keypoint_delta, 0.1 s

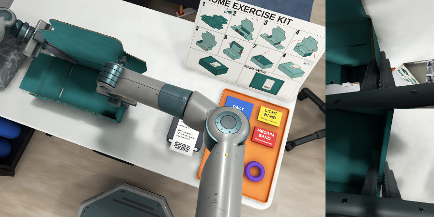R -138 1001 293, 1 100 0, 94 -1 -33, 9. L -329 990 465, 78 57 -27, 33 0 95, 3. Base. Camera 1767, 0 96 27, 100 0 0

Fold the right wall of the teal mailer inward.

R498500502508500495498500498 L500500500499499495502499504 B500500500
